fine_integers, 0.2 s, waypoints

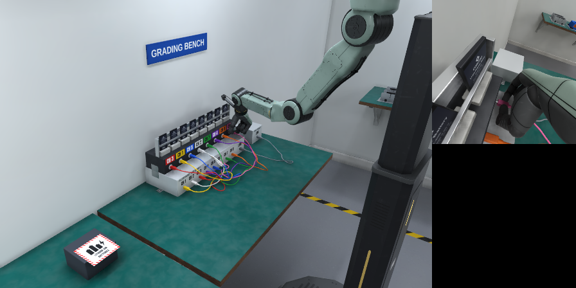R 708 -176 97, 28 26 -92, -3 -96 -28, 1, tips 22 40 128, 25 66 131, 8 54 76, -13 52 67. Base. Camera -301 1133 860, 58 -68 -45, -75 -66 2
70803,-17615,9674,-28392,974,-4059,94,2219,3990,12786,2487,6577,13078,817,5412,7566,-1346,5167,6730,0,0,0

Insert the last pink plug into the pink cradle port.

71511,-17511,9824,-28393,957,-4063,88,2721,6847,11090,3139,3880,10984,819,5336,7574,-1350,5131,6777,68,0,9
